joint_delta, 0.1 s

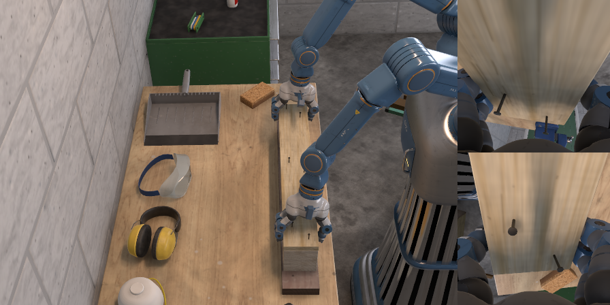R joints -25 53 -22 100 1 24 9, 518 -74 129, 14 7 -99, 99 0 14, 81, tips 0 -52 116, 15 52 117, -15 52 117. L joints 11 45 -14 97 -53 25 27, 516 394 122, 17 27 -95, -98 -1 -18, 82, tips 0 49 116, 16 -54 118, -15 -55 118. Torso joints 335. Camera 597 1490 1426, 6 -73 -68, -100 -3 -5

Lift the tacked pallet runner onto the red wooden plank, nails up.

R501498501499500505499485t500528494i500477497m500477497 L496496497505497496504485t500472493i500518500m500522499
